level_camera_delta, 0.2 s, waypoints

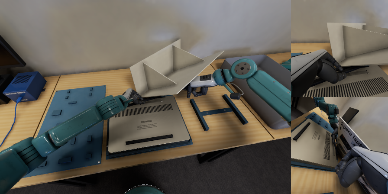R 208 432 361, -13 99 5, -93 -14 35, 0, tips 21 44 80, 17 48 124, 6 44 75. L -19 480 371, 67 72 17, 30 -5 -95, 1, tips 17 -35 124, 16 -57 125, 7 -45 62. Base. Camera 529, 0 77 63, 100 0 0

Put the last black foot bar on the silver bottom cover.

R499500500500501500500t500501501i500500500m500500500 L500502500506512501499t502490497i501509497m500501501 B500500500
